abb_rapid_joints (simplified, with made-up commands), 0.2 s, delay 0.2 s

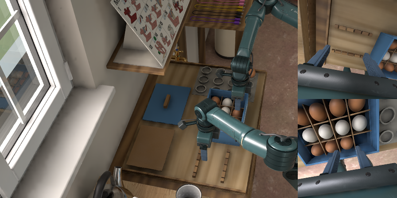R joints 111 31 -115 110 -78 71 -95, 413 -104 111, 0 0 -100, -20 -98 0, 42. L joints 106 27 -110 79 -74 80 -143, 539 144 140, 0 0 -100, -19 -98 0, 86. Torso joints 397. Base. Camera 513 1111 1428, 15 -68 -72, -99 -10 -11
T_ROB_R: MoveAbsJ [110.8,30.6,-115.3,109.9,-77.6,70.9,-95.3], v10, fine, tool0;
T_ROB_R: g_MoveTo 42.2;
T_ROB_L: MoveAbsJ [105.7,26.6,-110.3,78.7,-73.6,80.4,-142.8], v10, fine, tool0;
T_ROB_L: g_MoveTo 86.3;
Set_torso [397.3];
Set_base [0.0,0.0,0.0];

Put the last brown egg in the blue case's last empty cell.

T_ROB_R: MoveAbsJ [115.6,46.8,-119.1,119.0,-78.9,73.4,-102.4], v400, fine, tool0;
T_ROB_R: g_MoveTo 53.2;
T_ROB_L: MoveAbsJ [105.7,26.7,-110.3,78.7,-73.6,80.4,-142.8], v10, fine, tool0;
